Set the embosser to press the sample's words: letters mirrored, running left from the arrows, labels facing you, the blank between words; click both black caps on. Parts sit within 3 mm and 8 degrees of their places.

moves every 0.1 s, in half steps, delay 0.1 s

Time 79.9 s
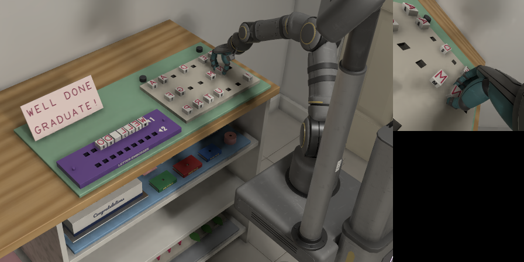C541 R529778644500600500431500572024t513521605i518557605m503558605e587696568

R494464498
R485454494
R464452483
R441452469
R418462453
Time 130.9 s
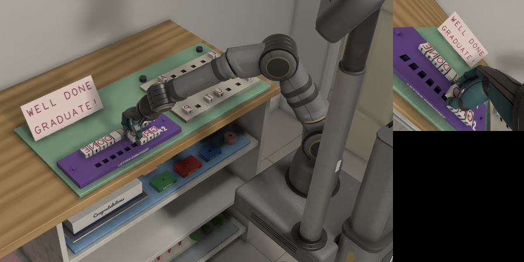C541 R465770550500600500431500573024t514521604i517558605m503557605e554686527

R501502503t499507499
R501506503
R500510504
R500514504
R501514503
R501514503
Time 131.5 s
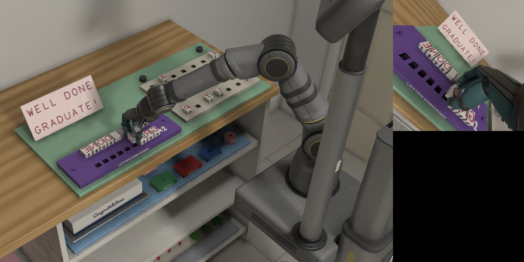C541 R464772551500600500431500573024t513521604i517558605m503557605e553687527

R502514501
R501514503e495504507
R501514503
R501514503
R502514501
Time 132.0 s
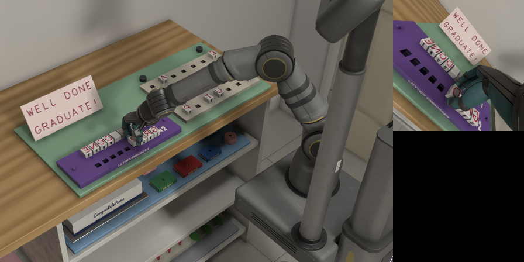C541 R464775551500600500431500573024t513521604i517558605m503557605e552688527

R502514501
R501510503
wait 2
Rt500506499i500497500
Rt500502500i500499500m500499500
R501498503t500499500i500501500m500501500
R502496501t500499500
R502484501t500498500i500502500m500502500
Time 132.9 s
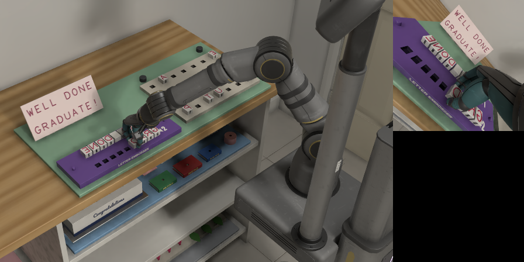C541 R465777551500600500431500573026t513519605i517558605m503558605e551688527

R501470503t500498500i500503500m500503500
R506458511t500495500i500506500m500506500
R514452523t500493500i500507500m500508500
R527460544
R541474563
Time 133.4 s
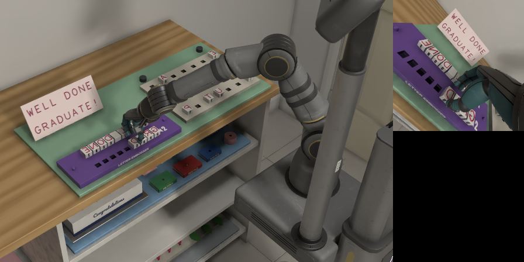C541 R466771553500600500431500573038t513514605i517565605m503565606e555686528

R556486584
R564494596
R573496602
R576500603
R583500604
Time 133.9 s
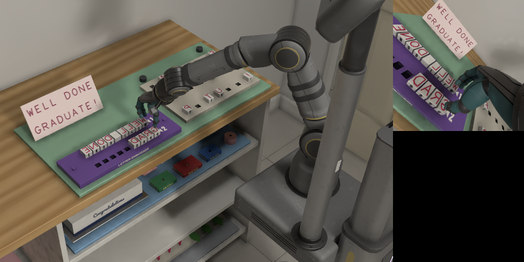C541 R477768570500600500431500573042t513512605i517567605m503567606e563682532

R586500605
R591498603
R594498602
R598498597
R602500594
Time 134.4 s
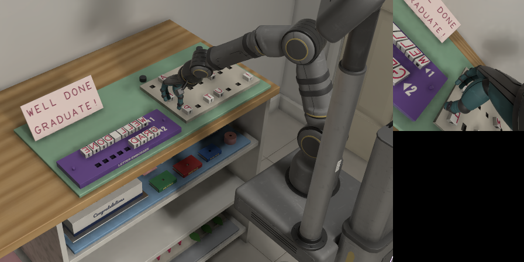C541 R495768590500600500431500573042t513512605i517567605m503567606e572680537

R606504589
R609510587
R610516580
R604520572
R589520557
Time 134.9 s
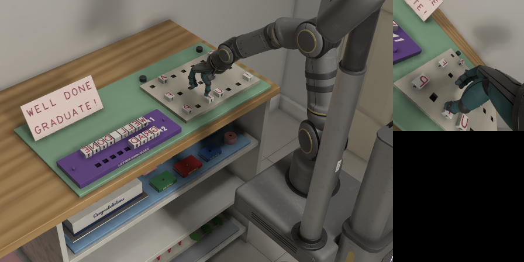C541 R516770607500600500431500573042t513512605i517567605m503567606e581680542

R567518541
R542512524
hold
hold
hold
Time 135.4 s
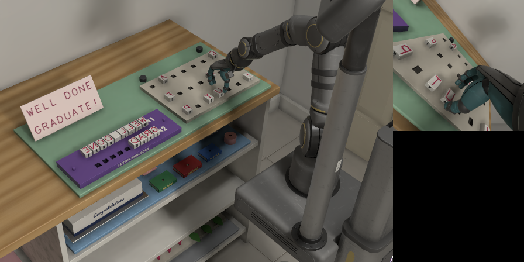C541 R527773614500600500431500573042t513512605i517567605m503567606e585681545

hold
hold
hold
hold
R498500499
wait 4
R501514503t500506500i501495501m500495500
R501526503
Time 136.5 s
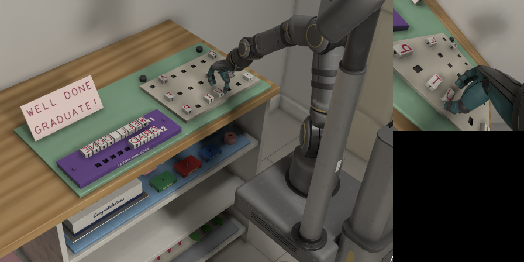C541 R527773613500600500431500573042t513512605i517567605m503567606e585681545

R501532503500502500500t500506500i500495500m500495500
R501528503t500505500i500494500m500494500
R499520502t500505500i500493500m500494500
R499510502t500505500m500494500
Rt500502500i500493500m500494500
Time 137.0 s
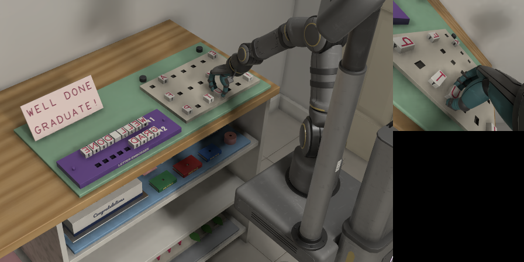C541 R527778614500600500432500573026t513519605i518558606m503558606e584682548

Ri500497499m500499499
Rt500506499i500495499m500499499
Rt501511498i500495498m500499499
hold
Ri499494498m500497499
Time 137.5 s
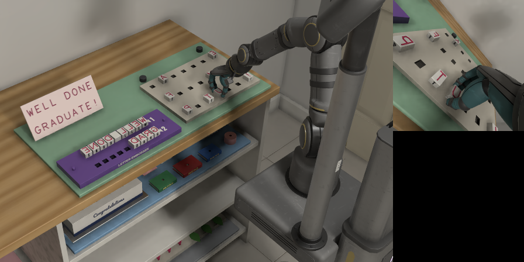C541 R527778614500600500432500573024t513520605i518556606m503557605e584682548

hold
hold
R500486500
R498470499
R489456495
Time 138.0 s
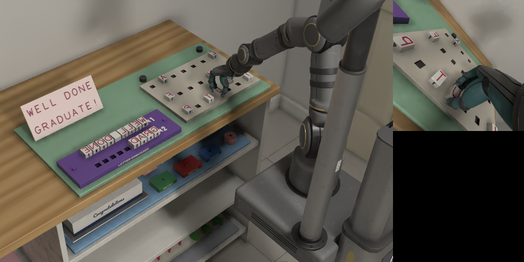C541 R527777614500600500432500573024t513520605i517556605m503557605e584682547

R475450487
R449452472
R423458455
R402470440
R389484428
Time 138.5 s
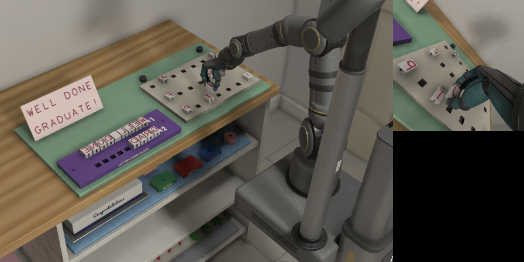C541 R516768607500600500432500573024t513520605i517556605m503557605e580680540

R385494417
R383498410
R387498403
R389498397
R395500393e456510482
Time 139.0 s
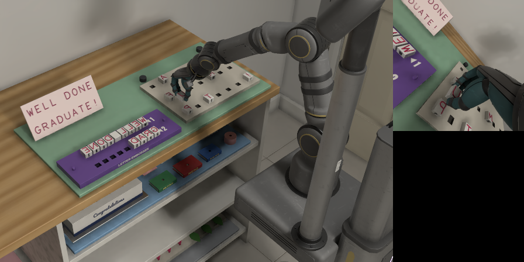C541 R493767590501600500432500573024t513520605i517556605m503557605e570680536

R400500391
R407500390
R412500390
R416500389
R422500392
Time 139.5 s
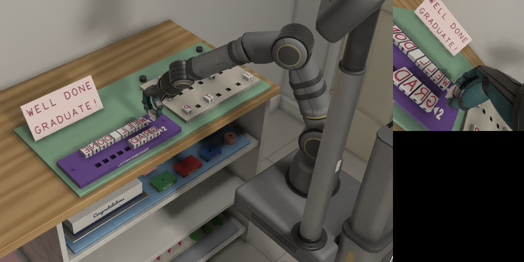C541 R474767568500600500432500573024t513520605i517556605m503557605e560683532

R426506396
R433512401
R447516419
R463516439
R478510465
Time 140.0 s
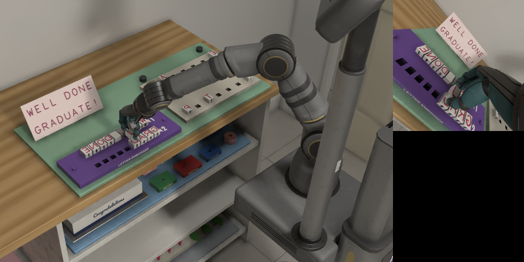C541 R461770549500600500432500573024t513520605i517556605m503557605e551688528

hold
hold
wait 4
R503498503
hold
hold
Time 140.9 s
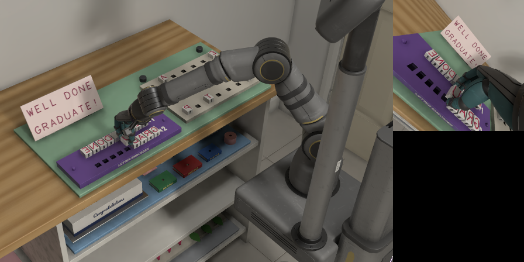C541 R460770547500600500432500573024t513520605i517556605m503557605e550689527

Rt500510498
hold
hold
R502502501
R502506501
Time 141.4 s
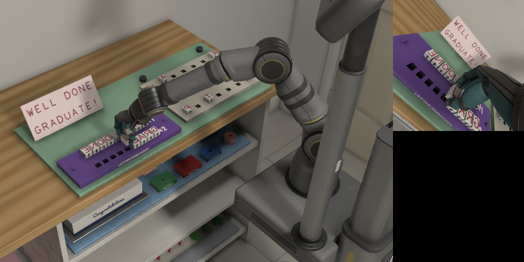C541 R460770547500600500432500573024t512520605i517556605m503557605e550689527

R500510500
R500512500
R500514500
R502514501
R501514503
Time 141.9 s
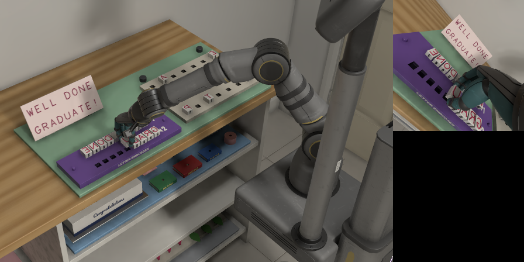C541 R460773546500600500432500573024t512520605i517556605m503557605e549689527

R501514503
R501514503
R501514503
R502514501
R502514501
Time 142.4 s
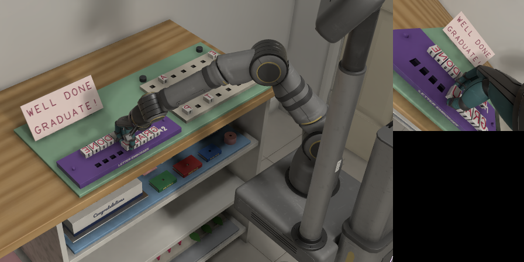C541 R460776547500600500432500573024t512520605i517556605m503557605e548690527

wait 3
Rt501507498i500496499m500499500
R501498503t500502500i500499500
Rt500499500i500501500m500501500
R501496503t500498500i500501500m500501500
R501484503t500498500i500502500m500502500
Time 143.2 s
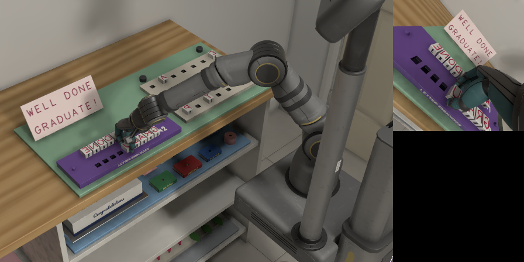C541 R460777547500600500432500573026t512519605i518557606m503557605e548691526

R500470504t500498500i500503500m500503500
R500456515t500495500i500507500m500506500
R502452531t500493500i500509500m500508500
R504460562t500495500
R508474594
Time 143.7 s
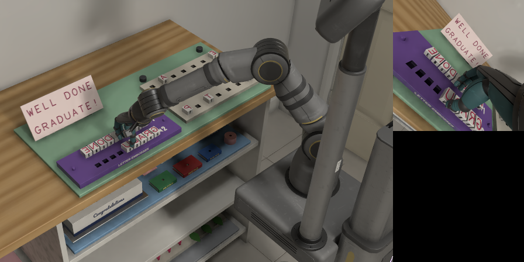C541 R460771549500600500432500573039t512513605i518565606m503564605e550689528

R512486622i500501500
R517494637
R524498644
R527500648
R534500648
